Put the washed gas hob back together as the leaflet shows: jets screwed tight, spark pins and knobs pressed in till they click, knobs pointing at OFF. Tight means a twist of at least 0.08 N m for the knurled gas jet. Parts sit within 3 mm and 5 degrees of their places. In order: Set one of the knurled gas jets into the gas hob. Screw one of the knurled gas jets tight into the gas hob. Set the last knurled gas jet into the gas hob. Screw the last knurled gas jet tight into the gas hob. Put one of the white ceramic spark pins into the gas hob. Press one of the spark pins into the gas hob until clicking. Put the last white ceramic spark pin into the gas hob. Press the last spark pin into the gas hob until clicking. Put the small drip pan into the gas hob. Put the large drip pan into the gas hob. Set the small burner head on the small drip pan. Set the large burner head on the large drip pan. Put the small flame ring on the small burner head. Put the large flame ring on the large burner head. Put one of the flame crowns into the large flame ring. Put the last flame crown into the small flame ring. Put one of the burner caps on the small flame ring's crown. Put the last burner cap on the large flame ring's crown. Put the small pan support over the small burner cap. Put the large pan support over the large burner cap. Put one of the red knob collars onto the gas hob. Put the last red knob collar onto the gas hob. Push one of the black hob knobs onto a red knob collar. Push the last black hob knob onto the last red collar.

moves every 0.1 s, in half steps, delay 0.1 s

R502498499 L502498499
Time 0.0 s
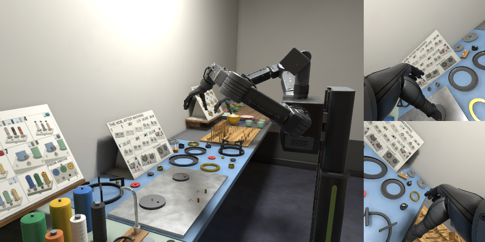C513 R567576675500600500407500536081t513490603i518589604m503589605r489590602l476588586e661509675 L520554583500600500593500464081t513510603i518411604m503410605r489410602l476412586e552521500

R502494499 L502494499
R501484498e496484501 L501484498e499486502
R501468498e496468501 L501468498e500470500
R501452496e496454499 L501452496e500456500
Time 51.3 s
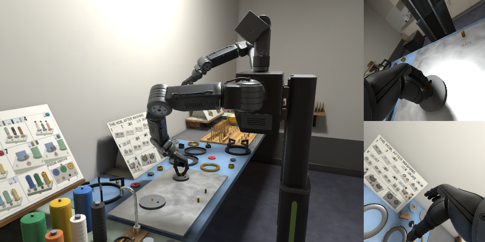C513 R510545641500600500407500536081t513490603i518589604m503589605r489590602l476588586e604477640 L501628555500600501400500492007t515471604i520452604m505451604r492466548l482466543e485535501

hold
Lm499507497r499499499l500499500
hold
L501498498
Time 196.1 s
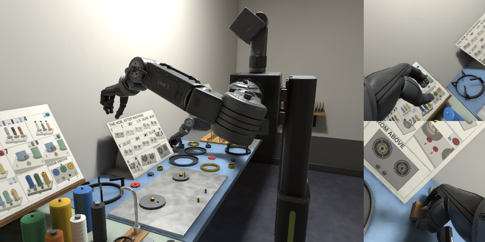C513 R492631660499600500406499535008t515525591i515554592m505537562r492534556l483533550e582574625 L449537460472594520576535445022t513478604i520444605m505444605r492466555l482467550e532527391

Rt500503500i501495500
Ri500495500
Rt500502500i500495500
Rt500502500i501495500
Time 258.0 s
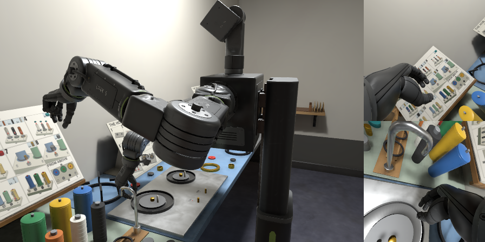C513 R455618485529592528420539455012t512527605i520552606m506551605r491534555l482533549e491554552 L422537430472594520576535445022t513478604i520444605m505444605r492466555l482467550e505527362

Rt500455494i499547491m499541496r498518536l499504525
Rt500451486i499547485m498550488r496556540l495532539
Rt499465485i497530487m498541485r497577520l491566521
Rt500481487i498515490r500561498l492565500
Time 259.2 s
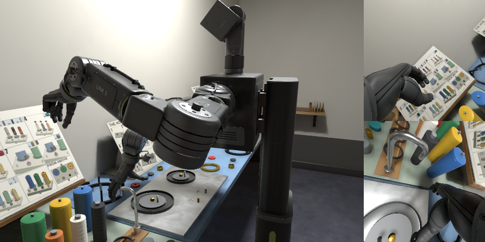C513 R456615485529592528420539455081t513469589i518610589m504611591r489611588l474605570e490551552 L422537430472594520576535445022t513478604i520444605m505444605r492466555l482467550e505527362

hold
hold
B500497500
B501489500
B502478500
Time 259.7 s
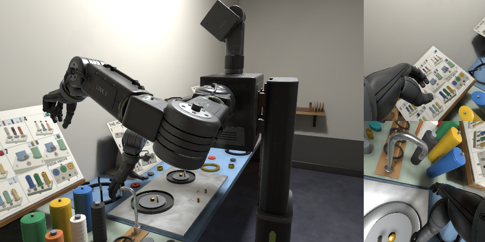C513 R456615486529591528420539455081t513469589i518610589m504611591r489611588l474605569e490551554 L422537431472594521576535445022t513478604i520444605m505444605r492466555l482467550e505527364

B503467500
B504456500
B505447500
B506440500
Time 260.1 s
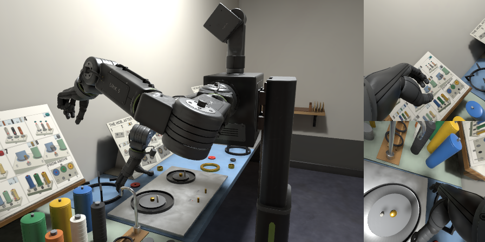C513 R461615504529592528420539455081t513469589i518610589m504611591r489611588l474605569e495551572 L427537449472594520576535445022t513478604i520444605m505444605r492466555l482467550e510527381

B506436500
B506433501
B506433500
B506436500
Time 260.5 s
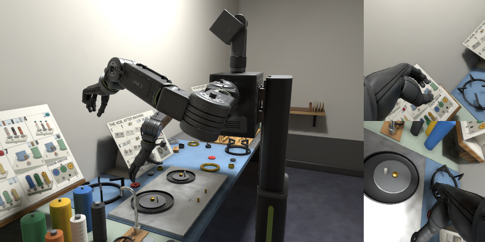C513 R469615531529592528420539455081t513469589i518610589m504611591r489611588l474605569e503551598 L435537476472594520576535445022t513478604i520444605m505444605r492466555l482467550e518527408

B505440500
B504446500
B504454500
B503464500
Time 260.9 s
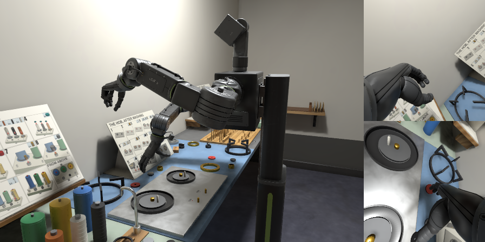C513 R475614553529592528420539455081t513469589i518610589m504611591r489611588l474605569e509551620 L441537499472594520576535445022t513478604i520444605m505444605r492466555l482467550e525527430

B502475500
B501487500
hold
hold
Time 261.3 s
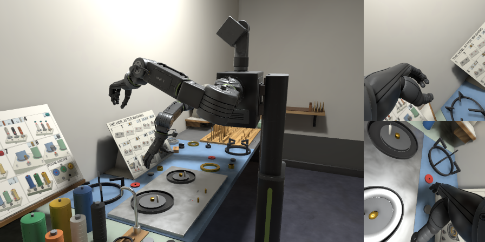C513 R477614560529592528420539455081t513469589i518610589m504611591r489611588l474605569e511551627 L443537506472594520576535445022t513478604i520444605m505444605r492466555l482467550e527527437

hold
hold
hold
hold
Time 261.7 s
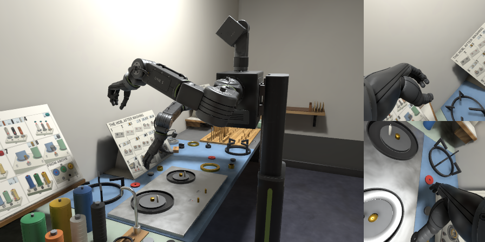C513 R477615559529592528420539455081t513469589i518610589m504611591r489611588l474605569e511551627 L443537505472594520576535445022t513478604i520444605m505444605r492466555l482467550e526527436

hold
hold
R502472501t500503503i500497503m500497503r500497503l501498503e491468502
R503442503t500509507i500491507m500491507r500491507l502493508e484440504
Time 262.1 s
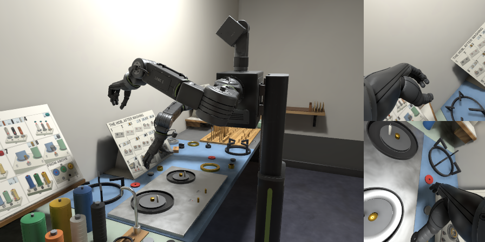C513 R477614559529592528420539455081t513470589i518609590m504610591r489610588l474605570e511550627 L443537505472594520576535445022t513478604i520444605m505444605r492466555l482467550e526527436

R504406507t500511509i500489509m500488509r500488509l502491510e481404509
R507388512t500509507i500489508m500488509r500488509l501490510e484376512
R511380528i500490507m500490507r500490507l501494505e496358524 Le498502499
R518382546t500503502i500495503m500495503r500495503l500495504e511358536
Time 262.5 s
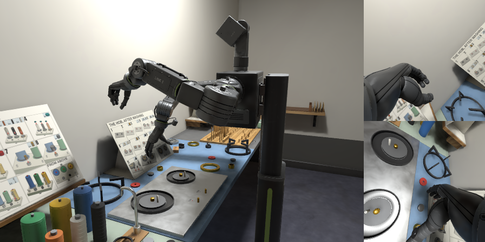C513 R477598561528592528419539455081t513480598i518598599m504598601r489598598l476595580e508536629 L443537505472594520576535445022t513478604i520444605m505444605r492466555l482467550e526527436

R527396569500504500500t500504502i500496502m500497501r500497502l500497502e529384562
R534410590498508501500t500504502e543418584
R540432606497512505500t500503500i500494502m500496501e558434599
R541446617494516507500t500494497i500499501m500499501e572440602
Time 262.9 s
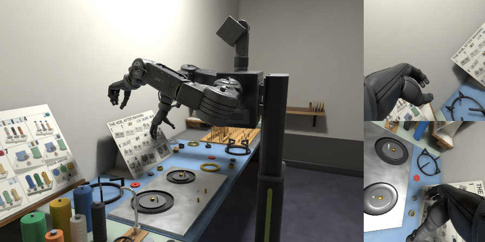C513 R482579575527593526417536457081t513485601i518592602m504593603r489594601l477589585e515512644 L443537505472594520576535445022t513478604i520444605m505444605r492466555l482467550e526527436

R544464622494518507500t500501500e582454603
R546474622494518507500t500511503i500498500m500498500e592474606
R547482625497516505500t500502501i500501500m500501500
R547486627497514505500t500499500i500499500m500499500
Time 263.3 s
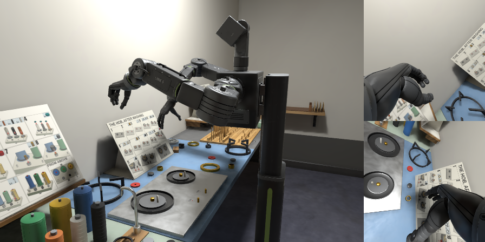C513 R490574597525595519411530465081t513490602i518590603m504591604r489594601l477589585e531506663 L443537505472594520576535445022t513478604i520444605m505444605r492466555l482467550e527527436

R544488628497514505500t500496499i500502499m500502500
R542490627497516505500
R538492628496516507500e631522569
R535492630496516507500i500501500l499503498e634534557
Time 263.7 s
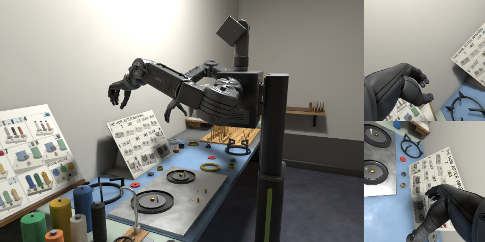C513 R496572616523596515408526472081t513486601i518592602m504593604r489594601l477589585e548508676 L443537505472594520576535445022t513478604i520444605m505444605r492466555l482467550e527527436

R529494630496518507500
R520496632496520507500
R508498633495522509500
R495500633497522512500
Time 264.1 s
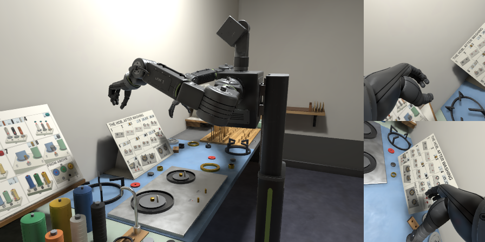C513 R500571642518598508403520483081t513486601i518593602m504593604r489594601l476591584e576517686 L443537505472594520576535445022t513478604i520444605m505444605r492466555l482467550e526528436

R474504628498526514500
R454510618498528516500
R431518601497530518500
R416530587497532518500e459504499
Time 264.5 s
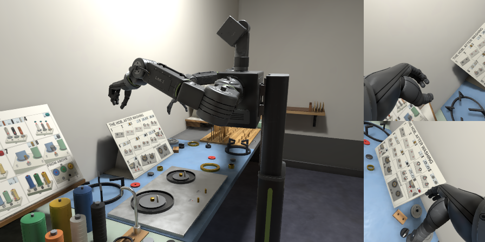C513 R494572660512599504401512496081t513486601i518592602m504593604r489594601l476591584e583520686 L443537505472594520576535445022t513478604i520444605m505444605r492466555l482467550e526528437

R412550572499534520500e447504498
R419570561499532520500e441514496
R436592547500524516500e443524495
R451608536e444530493
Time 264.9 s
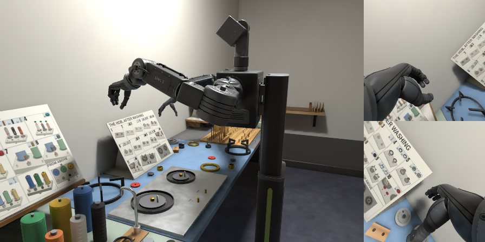C513 R477584674500600500401500517081t513486601i518592602m504593604r489594601l476591584e572522686 L443537505472594520576535445022t513478604i520444605m505444605r492466555l482467550e526527436

R467620524501504504500
R479626515
R490628508
R497626503
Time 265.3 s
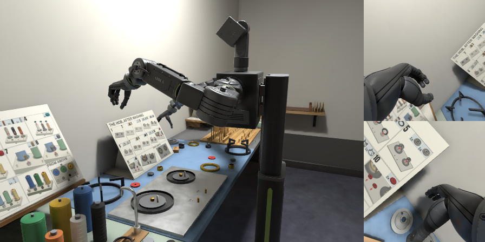C513 R472606678499600500402499519081t513486601i518592602m504593604r489594601l476591584e563530684 L443537505472594520576535445022t513478604i520444605m505444605r492466555l482467550e526528437

R500608500
R502582499
R502548499
hold
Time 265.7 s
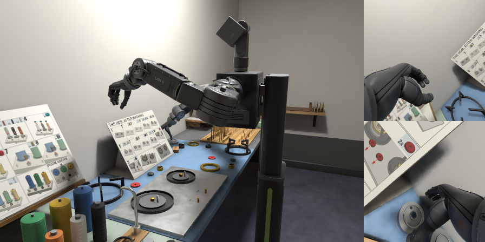C513 R472621678499600500402499519081t513486601i518592602m504593604r489594601l476591584e559537682 L443537505472594520576535445022t513478604i520444605m505444605r492466555l482467550e526528437

hold
hold
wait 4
R499520502
R497540503e480518488
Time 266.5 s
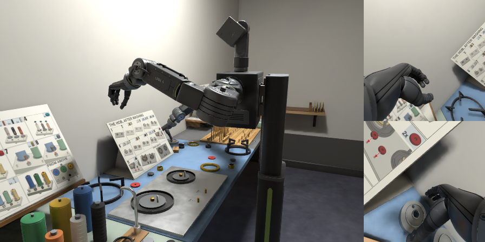C513 R472622678499600500402499519081t513486601i518592602m504593604r489594601l476591584e559539682 L443537505472594520576535445022t513478604i520444605m505444605r492466555l482467550e526528436

R497552503e477524485
R500550500
R502540501
R502526501
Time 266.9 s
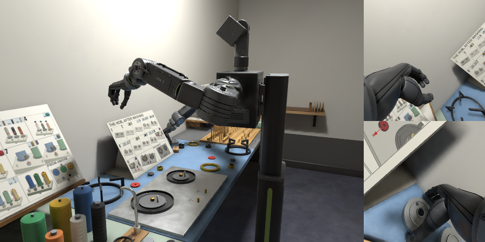C513 R471631678499600500402499519081t513486601i518592602m504593604r489594601l476591584e555544680 L443537505472594520576535445022t513478604i520444605m505444605r492466555l482467550e527527436

R502512501
hold
hold
hold
